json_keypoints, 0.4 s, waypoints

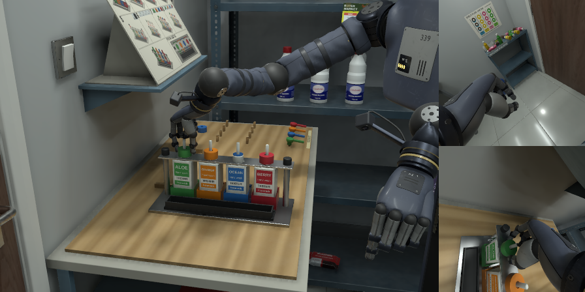R 645 -223 159, 0 0 -100, 42 -91 0, 16, tips 3 25 124, 22 67 126, 6 45 69, -10 42 62, -21 41 56. L 500 410 202, 24 -5 -97, -69 -71 -14, 0, tips 15 -37 124, 17 -57 126, 6 -44 74, -10 -40 66, -21 -39 60. Base. Camera 915 931 610, -29 -89 -35, -95 31 -1
{"right": {"points": [644.4, -223.2, 279.3, 637.5, -206.7, 159.3, 652.3, -239.1, 159.3], "thumb": [2.7, 25.5, 123.6], "index": [21.8, 67.3, 126.0], "middle": [6.2, 44.8, 69.0], "ring": [-10.1, 42.1, 61.8], "little": [-21.3, 40.9, 55.8]}, "left": {"points": [470.9, 415.5, 318.1, 493.2, 402.7, 200.5, 507.0, 416.9, 203.3], "thumb": [14.8, -37.0, 124.0], "index": [16.5, -56.9, 125.7], "middle": [6.4, -43.5, 74.2], "ring": [-9.9, -39.9, 65.8], "little": [-21.4, -38.9, 59.6]}, "base": [0.0, 0.0, 0.000]}

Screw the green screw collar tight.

{"right": {"points": [642.8, -223.5, 280.2, 638.4, -212.9, 160.3, 647.6, -233.5, 160.2], "thumb": [15.3, 25.8, 123.3], "index": [15.4, 66.6, 124.9], "middle": [6.2, 44.8, 68.2], "ring": [-10.2, 42.1, 61.4], "little": [-21.2, 40.9, 55.3]}, "left": {"points": [469.9, 415.6, 318.5, 492.3, 402.7, 200.9, 506.2, 417.1, 203.7], "thumb": [14.8, -36.9, 124.0], "index": [16.5, -56.8, 125.7], "middle": [6.4, -43.5, 74.3], "little": [-20.5, -39.3, 59.4]}}
